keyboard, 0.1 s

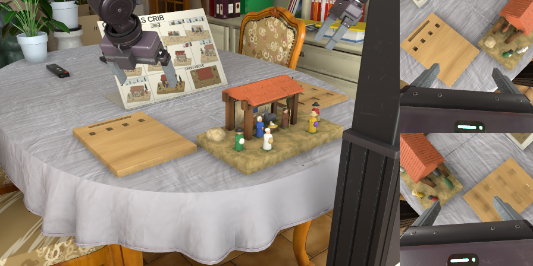R 351 262 1191, -53 85 -1, -1 0 100, 110. L -121 261 855, 18 85 50, 94 0 -34, 110. Base. Camera 1252, -1 42 91, 100 2 0

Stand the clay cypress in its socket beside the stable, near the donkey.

-
